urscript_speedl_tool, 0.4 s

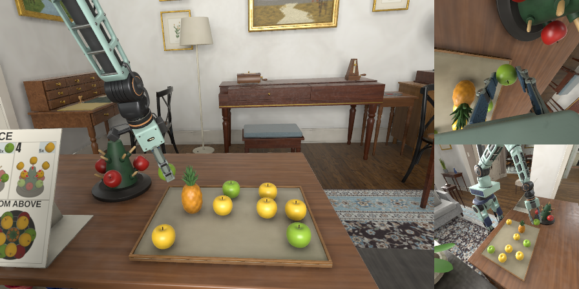R -169 324 732, 16 91 38, -44 -28 85, 49. Base. Camera 417, -2 33 94, 100 5 0

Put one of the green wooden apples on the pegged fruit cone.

speedl(in_tool([0.051, 0.051, -0.026, -0.20, 0.37, 0.56]), a=5)
rq_move(175)
set_base([0.000, 0.000, 0.000])
